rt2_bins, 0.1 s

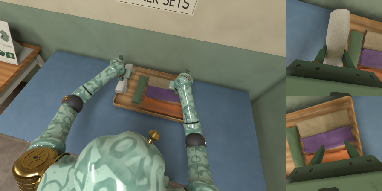R 664 -152 133, 41 0 -91, 0 -100 1, 65. L 695 198 105, 44 -1 -90, 0 -100 1, 47. Base. Camera 110 -39 874, 52 9 -85, 25 -97 5

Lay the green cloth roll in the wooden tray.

0 128 128 128 128 128 128 104 128 128 124 128 128 129 160 128 128 128
